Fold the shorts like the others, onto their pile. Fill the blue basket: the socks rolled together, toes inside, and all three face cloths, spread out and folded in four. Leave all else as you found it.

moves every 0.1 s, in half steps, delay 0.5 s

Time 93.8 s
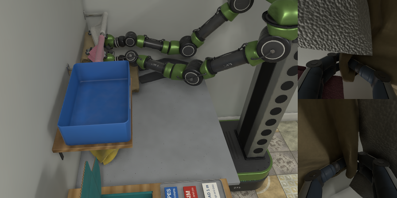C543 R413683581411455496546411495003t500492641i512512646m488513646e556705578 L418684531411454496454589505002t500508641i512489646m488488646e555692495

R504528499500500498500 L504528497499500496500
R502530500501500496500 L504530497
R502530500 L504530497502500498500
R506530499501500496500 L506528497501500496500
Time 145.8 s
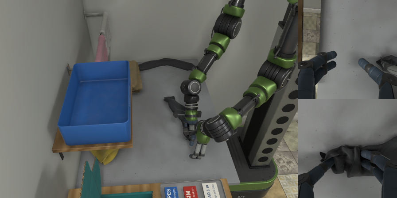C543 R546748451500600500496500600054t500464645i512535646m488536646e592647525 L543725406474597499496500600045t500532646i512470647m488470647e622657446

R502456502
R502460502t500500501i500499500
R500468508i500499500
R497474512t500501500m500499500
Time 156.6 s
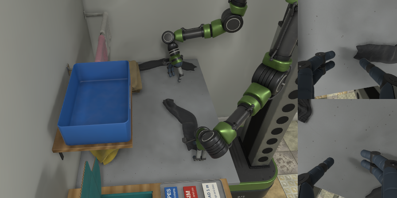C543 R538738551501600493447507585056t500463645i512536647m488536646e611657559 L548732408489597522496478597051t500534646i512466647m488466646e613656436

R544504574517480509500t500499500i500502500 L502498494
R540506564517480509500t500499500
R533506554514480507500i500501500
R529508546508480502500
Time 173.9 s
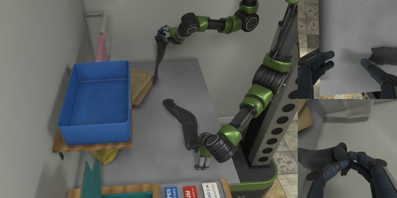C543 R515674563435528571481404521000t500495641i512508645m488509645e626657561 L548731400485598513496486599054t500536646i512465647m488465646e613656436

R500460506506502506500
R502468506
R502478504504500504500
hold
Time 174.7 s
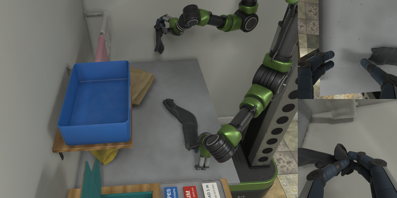C543 R514660565434518573487402514000t500496641i512508645m488509645e624657560 L548731400485598513496486599054t500536646i512465647m488465646e613656436

hold
hold
hold
hold
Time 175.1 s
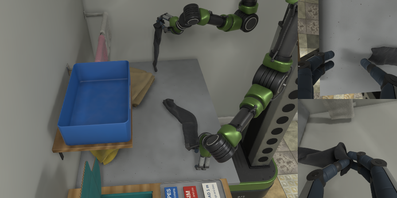C543 R514659565434517573488401512000t500496641i512508645m488509645e624657560 L548731400485598513496486599054t500536646i512465647m488465646e613656436

hold
hold
hold
hold
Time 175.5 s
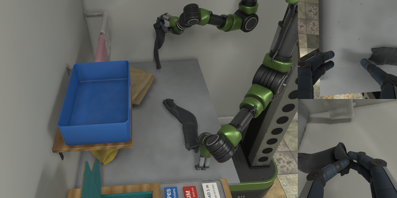C543 R514659565434517573488401512000t500496641i512508645m488509645e625657560 L548731400485598513496486599054t500536646i512465647m488465646e613656436

hold
hold
hold
hold
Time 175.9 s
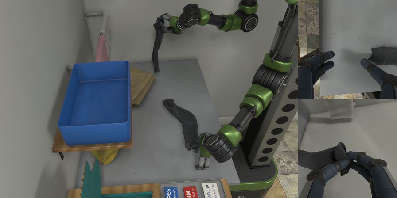C543 R514659565434517573488401512000t500496641i512508645m488509645e625657560 L548731400485598513496486599054t500536646i512465647m488465646e613656436

hold
hold
hold
hold
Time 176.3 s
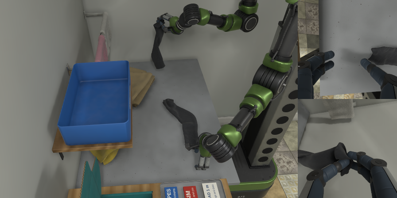C543 R514659565434517573488402512000t500496641i512508645m488509645e625657560 L548731400485598513496486599054t500536646i512465647m488465646e613656436

hold
hold
hold
hold
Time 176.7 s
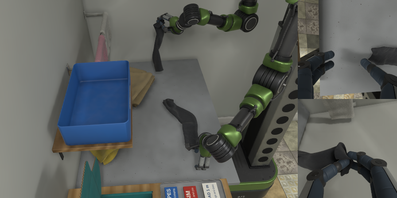C543 R514659565434517573488401512000t500496641i512508645m488509645e625657560 L548731400485598513496486599054t500536646i512465647m488465646e613656436

hold
hold
hold
hold
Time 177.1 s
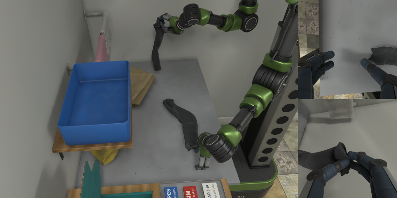C543 R514659565434517573488401512000t500496641i512508645m488509645e624657560 L548731400485598513496486599054t500536646i512465647m488465646e613656436

hold
hold
hold
hold
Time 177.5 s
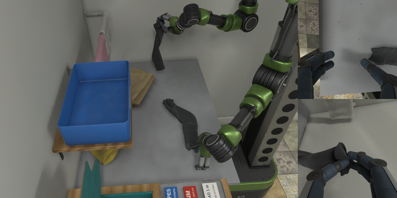C543 R514659565434517573488401512000t500496641i512508645m488509645e625657560 L548731400485598513496486599054t500536646i512465647m488465646e613656436

hold
hold
hold
hold
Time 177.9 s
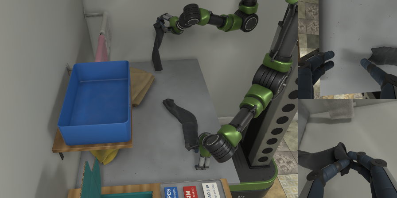C543 R514659565434517573488401512000t500496641i512508645m488509645e625657560 L548731400485598513496486599054t500536646i512465647m488465646e613656436

hold
hold
hold
hold
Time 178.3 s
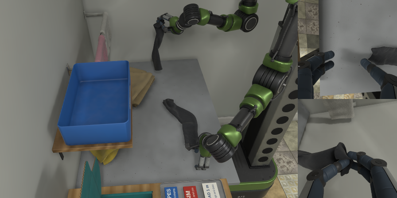C543 R514659565434517573488402512000t500496641i512508645m488509645e625657560 L548731400485598513496486599054t500536646i512465647m488465646e613656436

hold
hold
hold
R502494502
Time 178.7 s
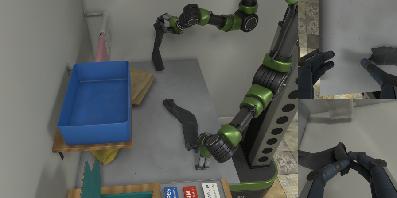C543 R514659565434517573488401512000t500496641i512508645m488509645e625657560 L548731400485598513496486599054t500536646i512465647m488465646e613656436

R502488502
R502478502
R502472500
R502464500
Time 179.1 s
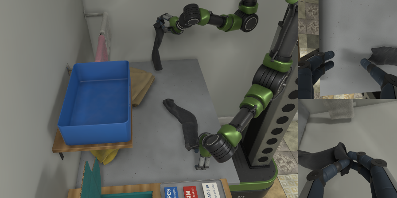C543 R514659565434517573488401512000t500496641i512508645m488509645e625657560 L548731400485598513496486599054t500536646i512465647m488465646e613656436

R502462500
R502460502
R502464502
R502470502
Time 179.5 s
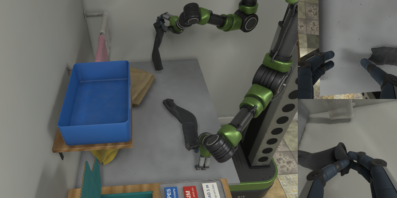C543 R514657565434517573488402513000t500496641i512508645m488509645e624657560 L548731400485598513496486599054t500536646i512465647m488465646e613656436

R502476502
hold
hold
hold
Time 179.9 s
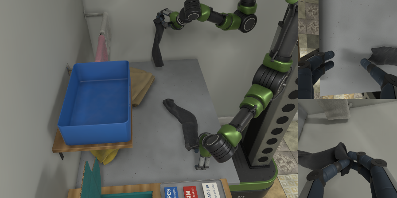C543 R514651565434517573488402513000t500496641i512508645m488509645e622657559 L548731400485598513496486599054t500536646i512465647m488465646e613656436

hold
hold
R504504500500502500500
R506510496500504500500
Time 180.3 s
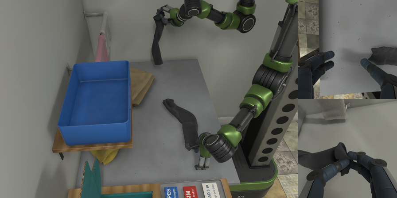C543 R514648565434517573488402513000t500496641i512508645m488509645e620657558 L548731400485598513496486599054t500536646i512465647m488465646e613656436

R512520491498506500500
R515530485498508500500
R521542481498510500500
R525548475498510498500
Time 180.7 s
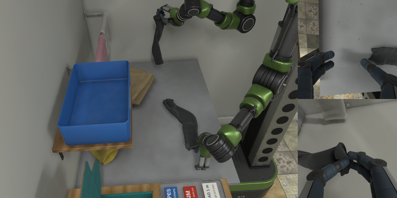C543 R514648565434517573488402513000t500496641i512508645m488509645e620657558 L548731400485598513496486599054t500536646i512465647m488465646e613656436

R526556470498512498500
R528558466498512498500
R526560464498512498500
R526558460498512498500
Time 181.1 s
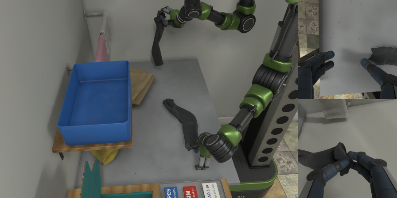C543 R515651563436518575489402514000t500496641i512508645m488509645e621657559 L548731400485598513496486599054t500536646i512465647m488465646e613656436

R522554459498512498500
R518548457496512498500
R513542455494510498500
R511538451492510496500
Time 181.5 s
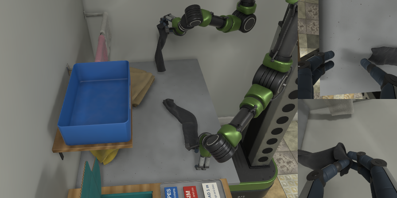C543 R519660558441519579489402515000t500496641i512508645m488509645e621657559 L548731400485598513496486599054t500536646i512465647m488465646e613656436

R511534445490510495500
R508530437490510495500
R508528431490510495500
R508528427488512495500
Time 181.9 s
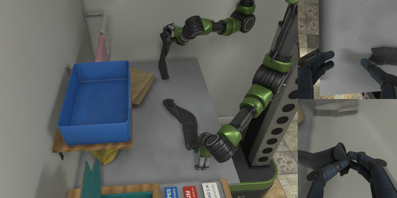C543 R522669552447520582489402517000t500496641i512508645m488509645e619657557 L548731400485598513496486599054t500536646i512465647m488465646e613656436

R508526425488512495500
R508526423488512493500
R508526423488512493500
R508524425488512493500
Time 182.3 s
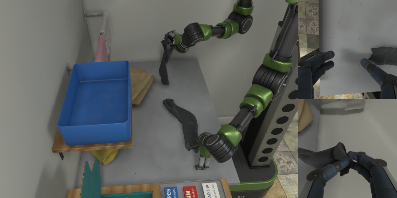C543 R524674542452526584488403522000t500496641i512508645m488509645e614657553 L548731400485598513496486599054t500536646i512465647m488465646e613656436

R510524425486510493500
R510524425482508493500
R511526421480508493500
R511528417478508493500
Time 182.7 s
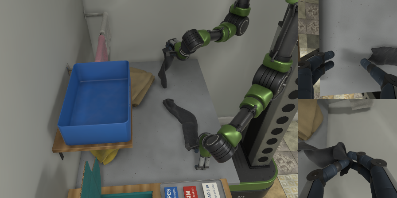C543 R525679530459532585486405529000t500495641i512508645m488509645e607655546 L548731399485598513496486599054t500536646i512465647m488465646e613656436

R511528413478508493500
R513528413475508491500
R511526417475508491500
R511524421475508491500
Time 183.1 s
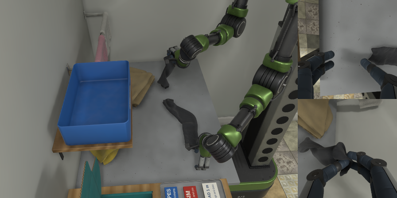C543 R526684517465541584484409537000t500495641i512508645m488509645e602653539 L548731399485598513496486599054t500536646i512465647m488465646e613656436

R510522431478508493500
R511518441480508493500
R509514455482506493500m500484493
R506508468486504495500
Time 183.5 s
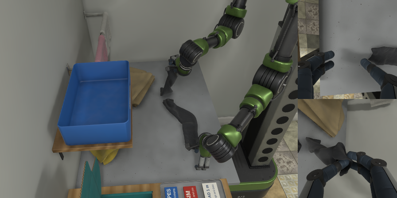C543 R528689503471552580483414549000t500495641i512508645m488509645e597650532 L548731399485598513496486599054t500536646i512465647m488465646e613656436

R503504484490504497500
R502502494494502498500t500515492i500485493
R502500500
hold
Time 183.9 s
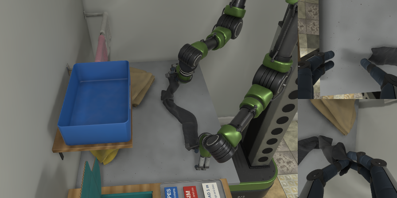C543 R530693492477562575482422559000t500495641i512508645m488509645e594648527 L548731399485598513496486599054t500536646i512465647m488465646e613656436

Rm500484492
hold
hold
R504504496494502498500
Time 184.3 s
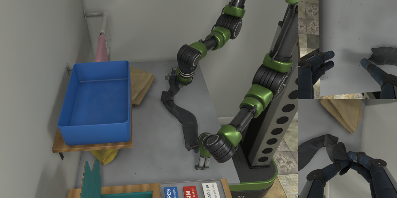C543 R530694488479566572481425564000t500495641i512508645m488508646e594647526 L548731399485598513496486599054t500536646i512465647m488465646e613656436

R507512490490504499500
R511526477484506497500
R516538465480508495500
R519550453476508495500
R523558445474508494500
R525564440472510494500
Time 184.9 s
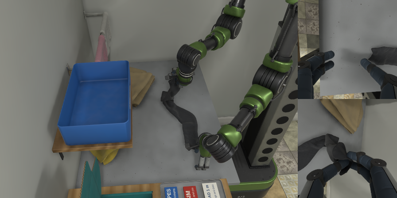C543 R530694488480568571481426565000t500495641i512508645m488508646e594648526 L548731399485598513496486599054t500536646i512465647m488465646e613656436

R527566438472510494500
R525566440472510496500
R523564445472510496500
R521560451472508496500
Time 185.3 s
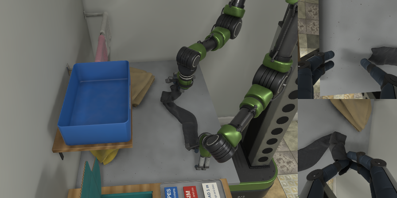C543 R532701482484575564482434573000t500495641i512507645m488508646e593647526 L548731399485598513496486599054t500536646i512465647m488465646e613656436

R521556455472508496500
R522554459472506496500
R522554461472506498500
R520554461472506498500
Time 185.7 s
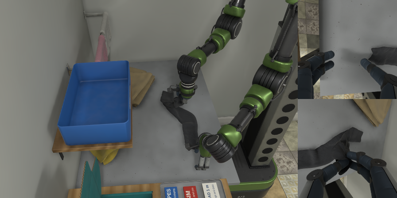C543 R536712471490584553485446583000t500495641i512507645m488508646e593646524 L548731399485598513496486599054t500536646i512465647m488465646e613656436

R520554461474506497500
R518552463474506497500
R516550465474506497500
R516548467474506497500
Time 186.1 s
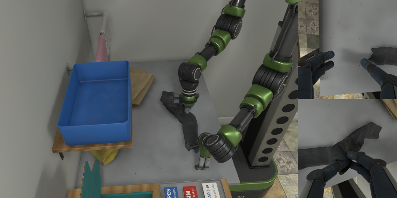C543 R540721463494592540487460591000t500495642i512507645m488508646e593647524 L548731399485598513496486599054t500536646i512465647m488465646e613656436

R514544471476506497500
R512542473480506497500
R511540475482506499500
R511540477484504499500
